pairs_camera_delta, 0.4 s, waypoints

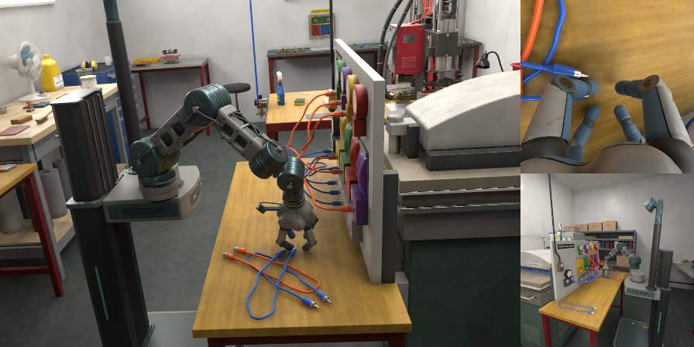R 113 196 1405, 13 74 66, 79 -48 39, 41, tips 0 -30 157, 30 0 157, 0 30 157, -30 0 157. Base. Camera 1522, -7 -93 -36

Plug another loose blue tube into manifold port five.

position x=+19 y=+6 z=-32 rotation rx=+17.0 ry=+5.1 rz=-2.1 grip=+4 thumb thumb_x=+0 thumb_y=-3 thumb_z=+1 index index_x=+1 index_y=+0 index_z=+0 middle middle_x=+0 middle_y=+2 middle_z=+0 ring ring_x=-2 ring_y=+0 ring_z=+0 | base forward=+0 left=+0 turn_left=+0.0
